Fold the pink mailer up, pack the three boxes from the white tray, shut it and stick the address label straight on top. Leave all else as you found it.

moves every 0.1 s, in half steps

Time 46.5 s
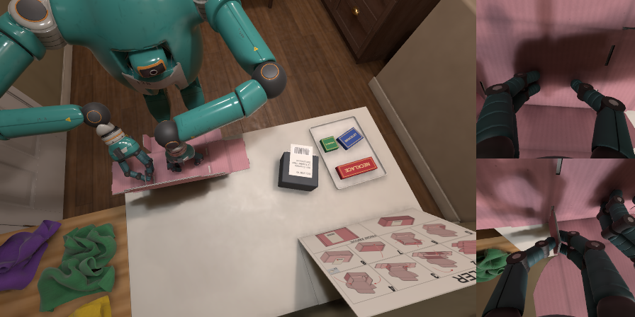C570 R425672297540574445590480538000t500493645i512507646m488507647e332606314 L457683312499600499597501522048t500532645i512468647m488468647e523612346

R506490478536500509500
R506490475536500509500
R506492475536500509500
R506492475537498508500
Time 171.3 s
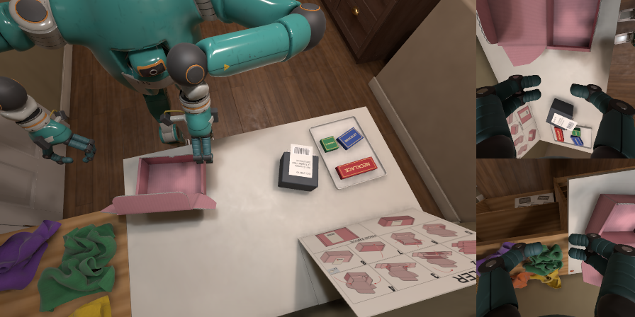C570 R382648304513595471598492519036t500473630i512526630m488526631e302586341 L482629304503596473494527596040t500529629i512472630m488472630e541587362

R412478540515488494500
R411478538515488494500
R418480534515490494500
R429484530513492495500e487470593
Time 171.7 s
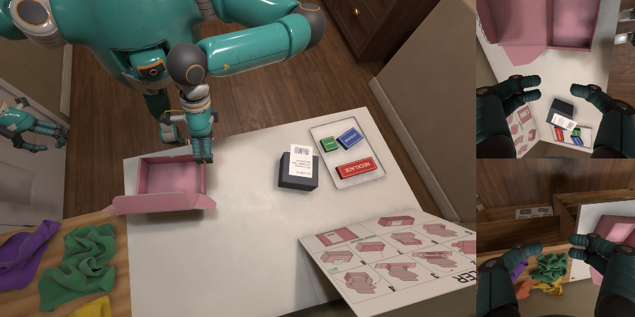C570 R363644313521596483595484526036t500473630i512526630m488526631e294573368 L482629304503596473494527596040t500529629i512472630m488472630e541587362

R450490522509494495500e493488560 Le501492502
R472494512505494497500e498494532
R486496504
hold
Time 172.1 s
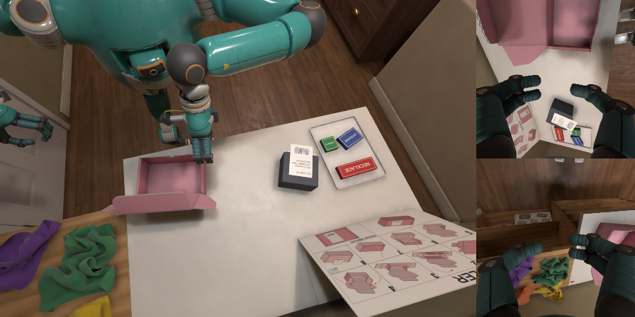C570 R356642316524596488594480529036t500473630i512526630m488526631e293571378 L482629304503596473494527596040t500529629i512472630m488472630e541586362

hold
hold
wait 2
Lt500502502i500498502m500499502
Lt500511510i500489510m500489510
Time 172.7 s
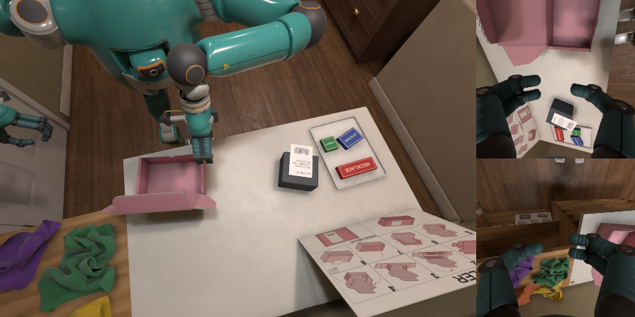C570 R356642316523597488594481529036t500473630i512526630m488526631e293571378 L482629304503596473494527596043t500531631i512471632m488470632e541586362

Lt500527516i500472516m500472516
Lt500534514i500466514m500466514
Lt500529506i500472506m500472506
Lt500520500
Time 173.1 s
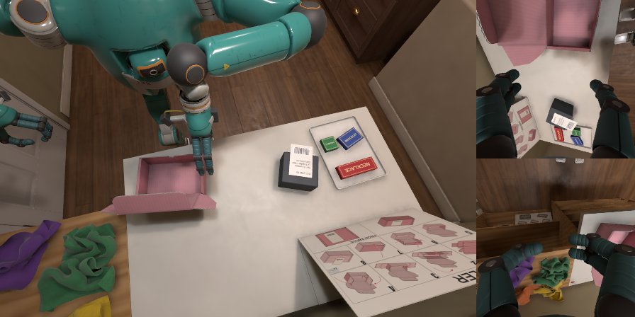C570 R356642316523597488594481529036t500473630i512526630m488526631e293571378 L482629304503596473494527596117t500568647i512433648m488433648e541586362

Li500490499m500490499
hold
hold
B500501500
B500506500
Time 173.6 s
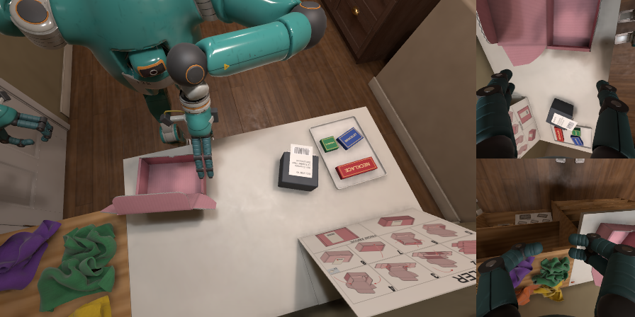C570 R356642316523597488594481529036t500473630i512526630m488526631e293571378 L482629304503596473494527596126t500575646i512426647m488426647e541586362

B500513500
B500520500
B500525500
B500529500
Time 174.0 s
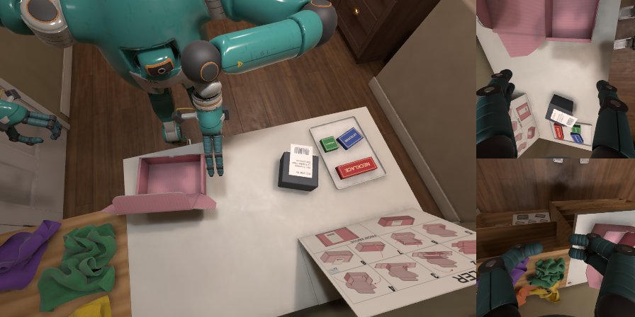C570 R363642318523597488594481529036t500473630i512526630m488526631e301571380 L490629306503596473494527596126t500575646i512426647m488426647e548586364

B500532500
B500534500
B500533500
B500531500
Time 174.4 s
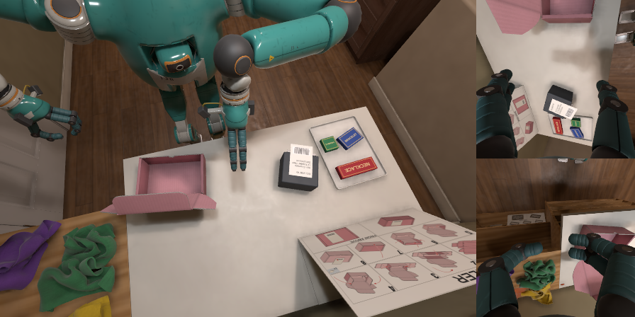C570 R378642321523597488594481529036t500473630i512526630m488526631e315571383 L504629309503596473494527596126t500575646i512426647m488426647e562586367

B500528500
B500523500
B500518500
B500512500
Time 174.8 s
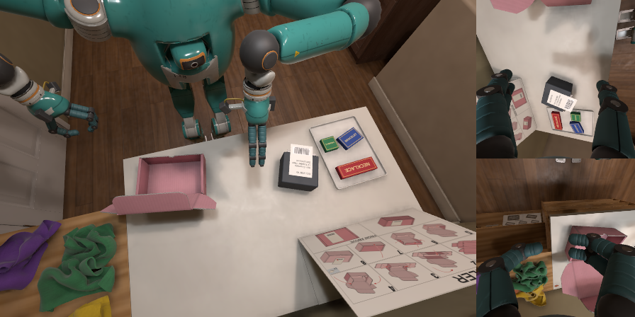C570 R388642324523597488594481529036t500473630i512526630m488526631e325571386 L514629312503596473494527596126t500575646i512426647m488426647e573586370

hold
hold
hold
hold
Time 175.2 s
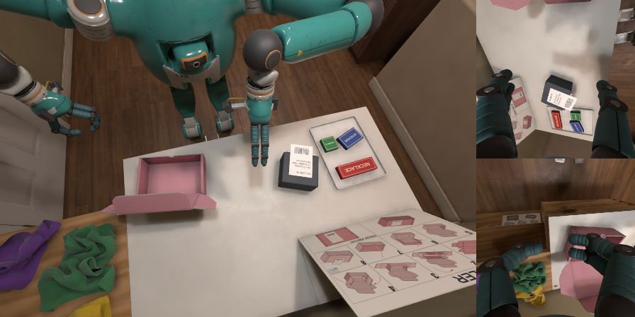C570 R389642324523597488594481529036t500473630i512526630m488526631e326571386 L515629312503596473494527596126t500575646i512426647m488426647e574586370

hold
hold
hold
hold
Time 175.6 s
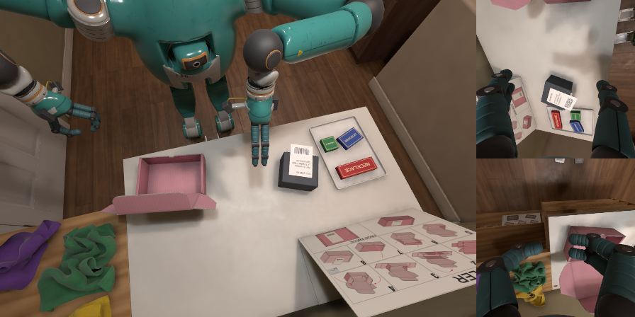C570 R389642324523597488594481529036t500473630i512526630m488526631e326571386 L515629312503596473494527596126t500575646i512426647m488426647e574586370

L516502504503496501500t500495500i500505500m500505500
L537504511503494501500t500491500i500510500m500510500
L564506518505488501500t500493501i500502501m500503501
L584508525506484503500t500487503i500509502m500510502
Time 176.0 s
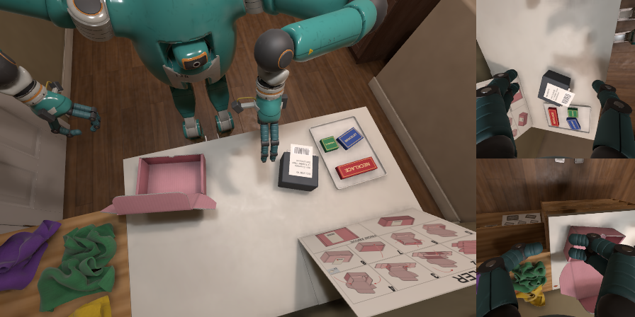C570 R389642324523597488594481529036t500473630i512526630m488526631e326571386 L523630314503597476489524596118t500567646i512433647m488433647e578586375

L598508528509482504500t500497499i500506499m500506499
L604510532511480503500t500494498i500508498m500509498
L606510531511480503500t500496498i500507498m500507498
L605510529509480504500t500494499i500510499m500511499e529490569
